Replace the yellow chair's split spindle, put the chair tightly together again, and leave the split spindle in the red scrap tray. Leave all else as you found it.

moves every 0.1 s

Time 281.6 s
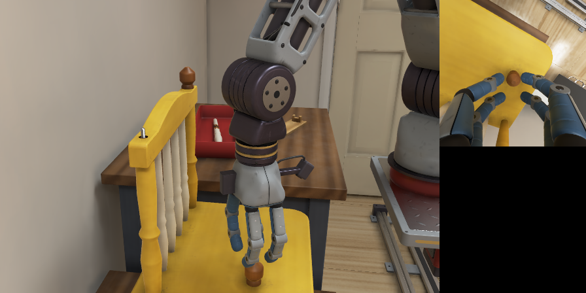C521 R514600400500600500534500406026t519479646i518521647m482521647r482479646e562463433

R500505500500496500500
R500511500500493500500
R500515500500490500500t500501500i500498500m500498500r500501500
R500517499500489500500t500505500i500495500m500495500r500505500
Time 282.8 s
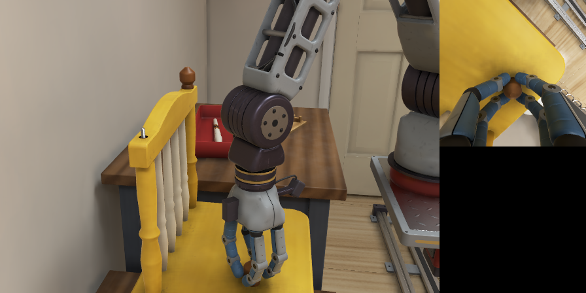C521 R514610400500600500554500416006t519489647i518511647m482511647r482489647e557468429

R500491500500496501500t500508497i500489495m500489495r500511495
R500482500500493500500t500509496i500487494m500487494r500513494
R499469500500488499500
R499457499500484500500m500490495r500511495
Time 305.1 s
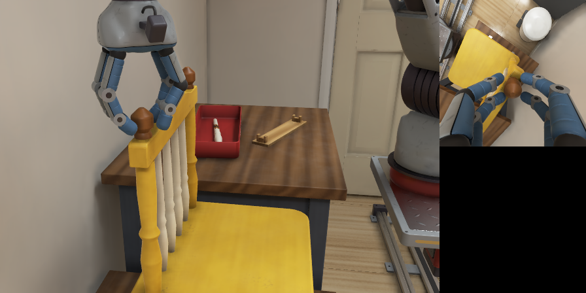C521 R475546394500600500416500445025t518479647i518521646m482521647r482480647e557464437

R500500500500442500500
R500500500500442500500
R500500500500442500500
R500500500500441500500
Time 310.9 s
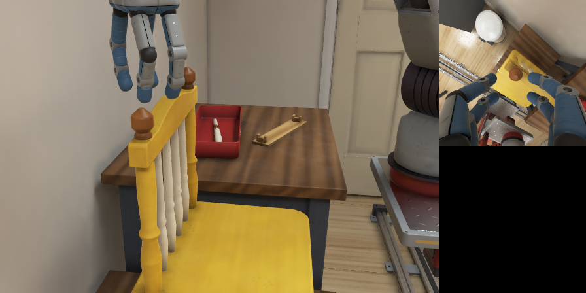C521 R477535393500600500450500586049t518467647i518532646m482532647r482468647e562461439

R539475495
R542478494
R538481495
R529486496
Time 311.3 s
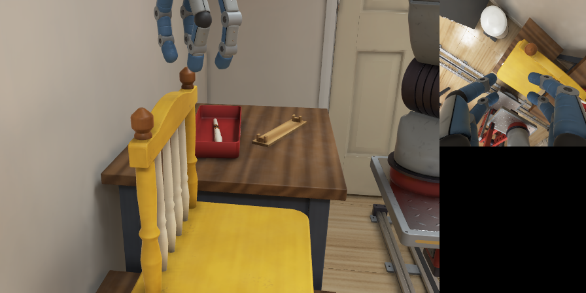C521 R493525391499600500450500586049t518467647i518533646m482533647r482467647e575454443

R518491498
R509496499
hold
hold
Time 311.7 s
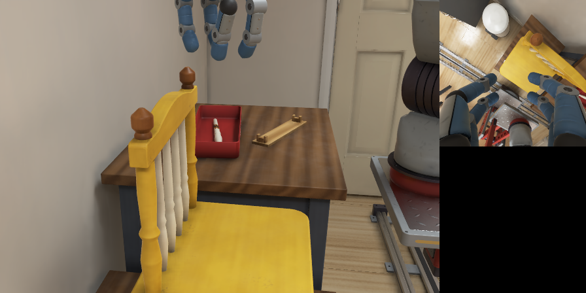C521 R500521390500600500450500586049t518467647i518533646m482533647r482467647e578453444

hold
hold
hold
hold
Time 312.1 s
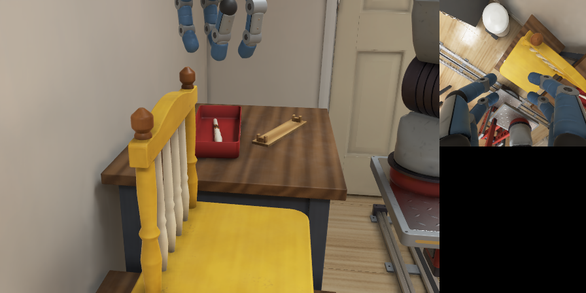C521 R500521390500600500450500586049t518467647i518533646m482533647r482467647e578453444

hold
hold
hold
hold
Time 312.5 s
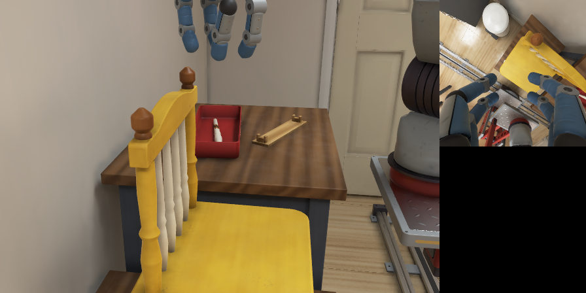C521 R500521390500600500450500586049t518467647i518533646m482533647r482467647e578453444

done
